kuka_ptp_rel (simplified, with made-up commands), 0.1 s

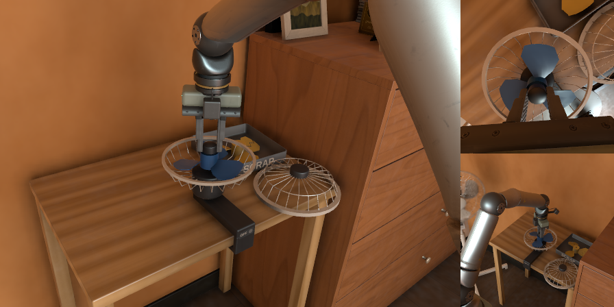R joints -2 34 -6 87 4 59 28, 609 -18 141, 0 0 -100, -55 -84 0, 28. Torso joints 381. Camera 34 387 521, 68 -54 -49, -60 -80 6

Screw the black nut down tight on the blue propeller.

PTP_REL {A1 -1.73, A2 0.12, A3 -2.56, A4 0.11, A5 1.68, A6 0.08, A7 10.33}
GRIP(0.0)
